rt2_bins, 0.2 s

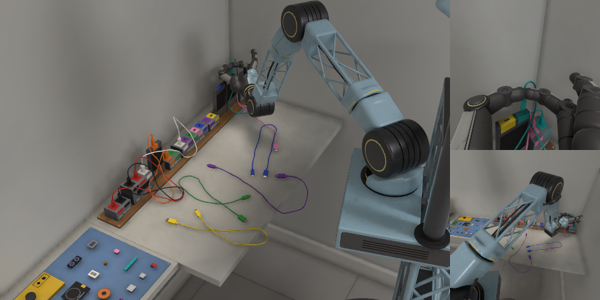R 708 -689 1014, 61 -79 9, -79 -61 4, 0, tips 0 -11 159, 30 95 176, 0 8 161, -30 95 175. Base. Camera 116 1435 2290, 22 -76 -61, -96 -27 -2

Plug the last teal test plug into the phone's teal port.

0 128 129 126 128 128 128 254 128 128 128 128 128 128 128 128 128 128 128 128 128 128 128
